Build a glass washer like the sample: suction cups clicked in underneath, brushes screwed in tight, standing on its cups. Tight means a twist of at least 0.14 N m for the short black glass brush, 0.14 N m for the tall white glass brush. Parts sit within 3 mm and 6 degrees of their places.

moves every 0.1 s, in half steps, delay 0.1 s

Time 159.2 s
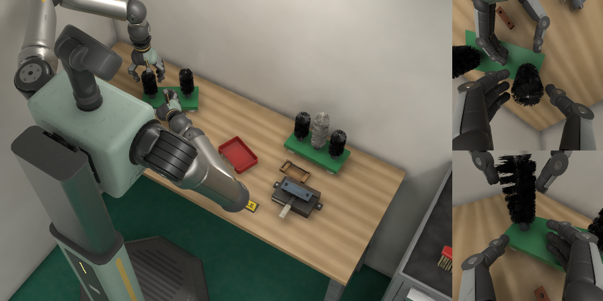C554 R423907600457538582589499547063t500459645i523540646m500540647r477540646e492875474 L414887610500600500405500469062t500540645i523462646m500461646r477462646e347787609

L500500497500394500500
Rr500499501 L500498497499400498500
L500500497500438500500e498504501
L499498498502478499500
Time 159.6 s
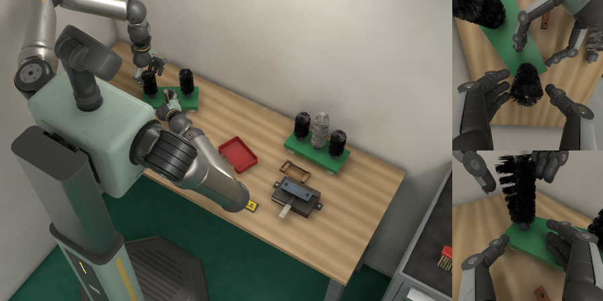C554 R423907600457538582589499547063t500459645i523540646m500540647r477540647e492875474 L414887610500600500450500413062t500540645i523462646m500461646r477462646e346788609

hold
hold
L500500500500504500500t500498500i500502500m500502500r500502500
L500500500500506500500t500495500i500505500m500505500r500505500
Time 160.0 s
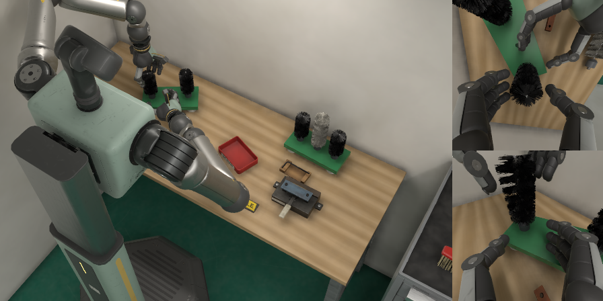C554 R423907600457538582589499546063t500459645i523540646m500540647r477540647e492876474 L414887610500600500453500411062t500540645i523462646m500461646r477462646e346788609

L500500497500508500500t500491500i500508500m500508500r500509500
L500498497500510500500t500489500i500511500m500511500r500511500
Rr500500499 L499498498500518500500t500496500i500502500m500503500r500502500
L499500498501532502500t500498499r500499500
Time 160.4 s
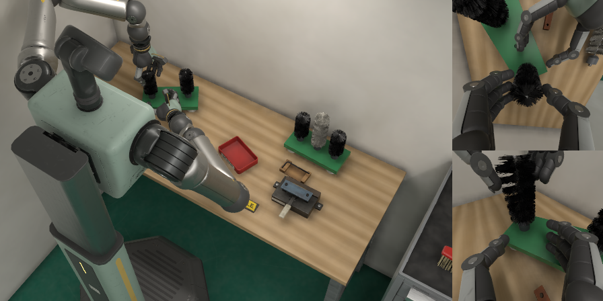C554 R423907600457538582589499546063t500459645i523540646m500540647r477540647e492876474 L414887610500600500447500415047t500532645i523471646m500467647r477471646e346788609

L499500498501562502500t500495499i500499500m500503499r500500499
L502498499498590501500t500490497i500503499m500506498r500503499e507486499
Rr500500501 L500498500498604501500t500491498m500506499
L500498500500608500500t500489498i500506500m500509499r500505500
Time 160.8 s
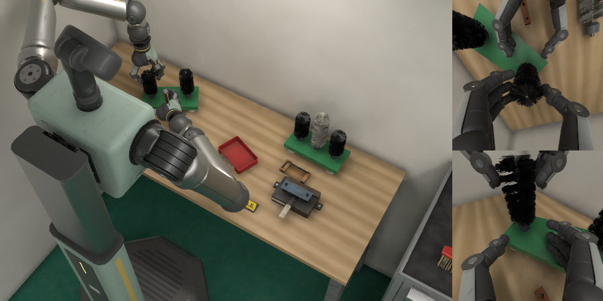C554 R423908600457538582588499547063t500459645i523540646m500540647r477540646e492876474 L414887610500600500412500452046t500531644i523471646m500467646r477471646e347786609

L502498499500608500500e509484498
L503498500501606502500t500489498i500504500m500510499r500504500
Rr500499501 L503498500501606502500m500511499
L504498499500606500500t500488497e510484497
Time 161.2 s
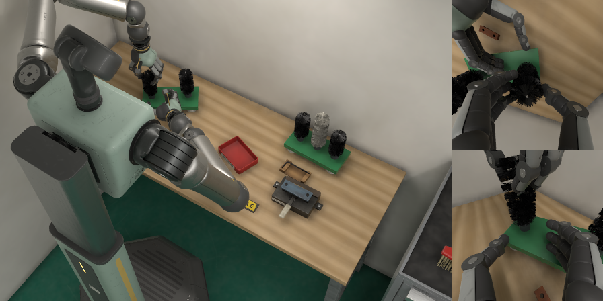C554 R423908600457538582589499547063t500459645i523540646m500540647r477541646e492875474 L414887610500600500405500530046t500531645i523475646m500467647r477475646e348783609

L504498499500606500500
L504498499501608502500m500510498
L504498499501608502500e516482497
L503498497501606502500e510496500
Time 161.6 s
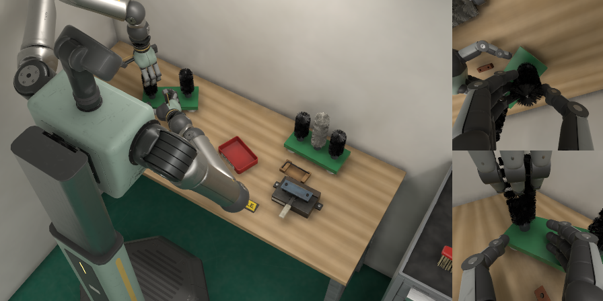C554 R423907600457538582589499546063t500459645i523540646m500540647r477540647e492876474 L414887610500600500456500590046t500531645i523476646m500468647r477475646e349780608

L505498496500606500500
L503498497498606501500
L505498496501608502500e506500501
L505498496501606502500
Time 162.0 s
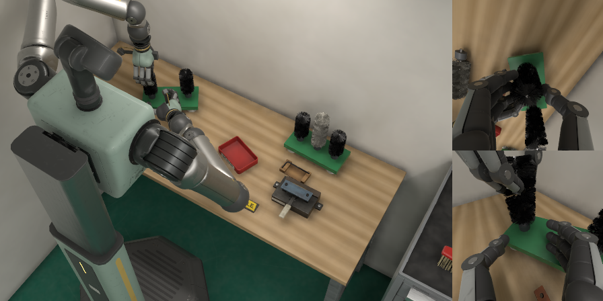C554 R423907600458538582589499546063t500459645i523540646m500540647r477540647e492875474 L414887610500600500533501594046t500531645i523476646m500467647r477475646e350778608

L503498495500606500500
L503498495500606500500e503500500
L502498496500606500500e501508502
L502498496500608500500
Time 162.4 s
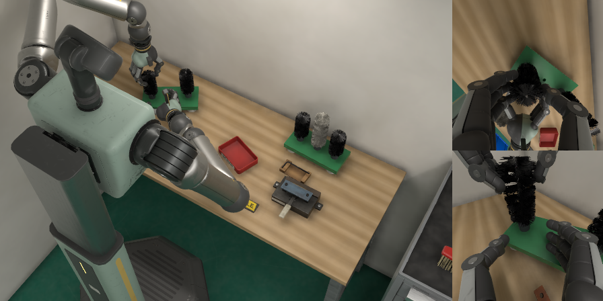C554 R423907600458538582589499546063t500459645i523540646m500540647r477540647e492876474 L415887610500600500591500542046t500530645i523476646m500467647r477475646e350778608

L501498494501606502500e503498500
L501498494501606502500e497508503
L499498496500608500500
L499498496500604500500
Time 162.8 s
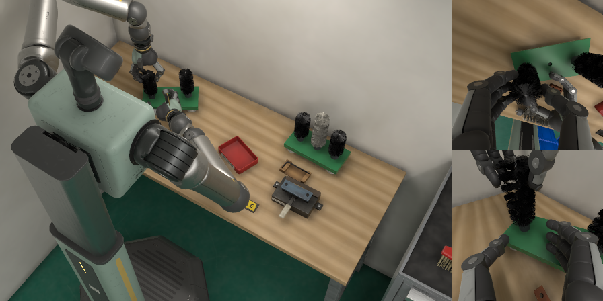C554 R423907600457538582589499546063t500459645i523540646m500540647r477540647e492876474 L415888610500600500593500464046t500530645i523475646m500467647r477475646e350779608

L499498496500590500500e504496499
L499498498500576500500e501510502
L499498498500560500500
L499498498500546500500
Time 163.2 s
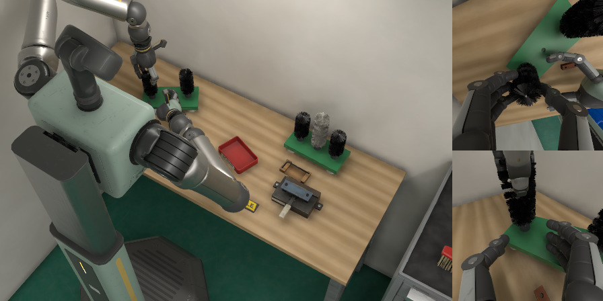C554 R423907600457538582589499546063t500459645i523540646m500540647r477540647e492875474 L415888610500600500554500416046t500530645i523475646m500466647r477475646e350779608

L500498497500528500500t500490498i500504499m500513498
hold
Rr500499500
hold
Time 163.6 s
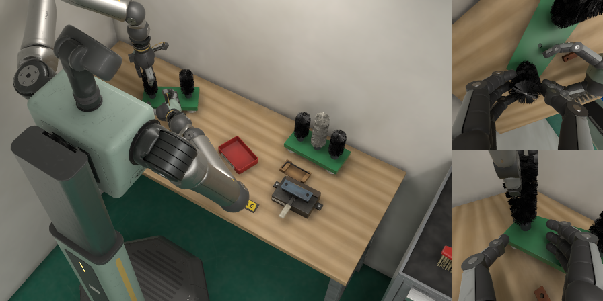C554 R423907600457538582589499546063t500459645i523540646m500540647r477540647e492875474 L414887610500600500540500408046t500529645i523473646m500466647r477476646e350778608

Lt500493499i500505499m500510499
Rr500499500 L503500497t500498500i500502500m500503500
Lt500501500i500499500m500499500
Lr500499500
L503498497t500501500i500499500r500498500
Lt500501500i500499500m500500499r500498500
L502496499t500503500i500497500m500498500r500496500
Rr500499500 L502488499t500507500i500493500m500494500r500489500
L500478497t500510500i500490500m500491500r500483500
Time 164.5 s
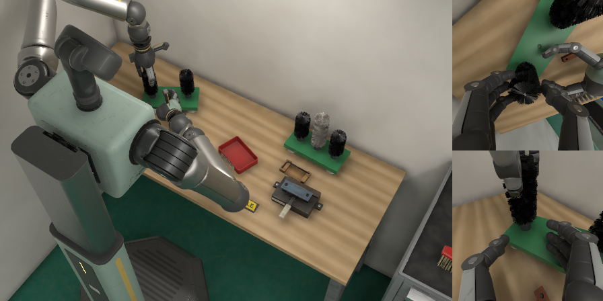C554 R423908600457538582589499547063t500459645i523540646m500540647r477540646e492875474 L415887610500600500539500408052t500532645i523469646m500462647r477473646e350778608

L505462496501492502500t500509500m500494499r500488500
Rr500499500 L510450497501480502500m500498499
L519446497500450500500m500502500r500499501
L526446497502418499500m500503500
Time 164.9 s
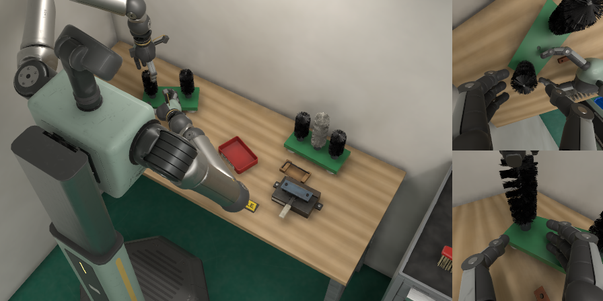C554 R423908600457538582588499547063t500459645i523540646m500540647r477540646e492875474 L416878610500600501550501413067t500540645i523461646m500456646r477460646e349775607

L532452497503404500500m500503500
Rr500498501 L533460496502402499500m500503500e530484496
L533466496503400497500e534470490
L532470497503398497500e532478492
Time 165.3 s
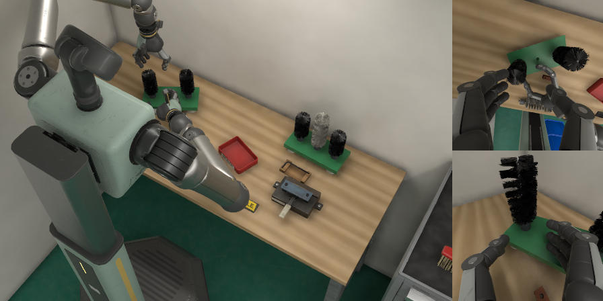C554 R423908600457538582588499547063t500459645i523540646m500540647r477540646e492875474 L423869609499600502594501467065t500541645i523460646m500459646r477460647e353772606

L533474496502398496500e535482492
L534480498502398496500e535484492
Rr500498500 L533484499502398496500e535494495
L532492497500398497500e536492493
